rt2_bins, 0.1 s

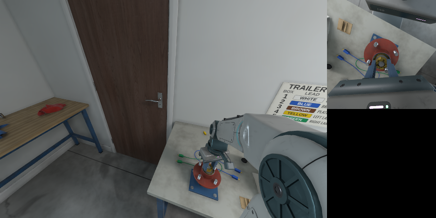R 352 -29 151, 0 1 -100, -28 96 1, 29. Base. Camera 13 157 668, 85 7 -53, 8 -100 0

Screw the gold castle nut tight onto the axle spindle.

0 128 128 128 128 128 128 157 128 128 128
